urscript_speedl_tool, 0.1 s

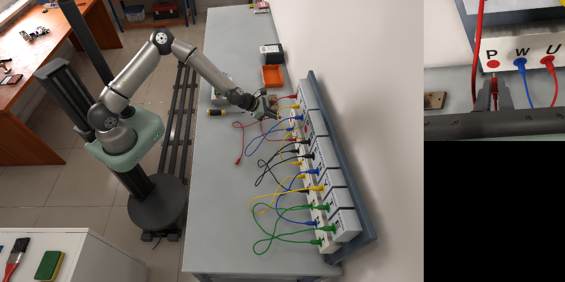R 214 788 741, 81 58 -3, -3 0 -100, 11. Base. Camera 1710, -8 79 61, 99 10 0

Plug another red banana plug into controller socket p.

speedl(in_tool([0.000, -0.010, 0.091, 0.00, 0.00, 0.00]), a=5)
rq_move(255)
set_base([0.000, 0.000, 0.00])
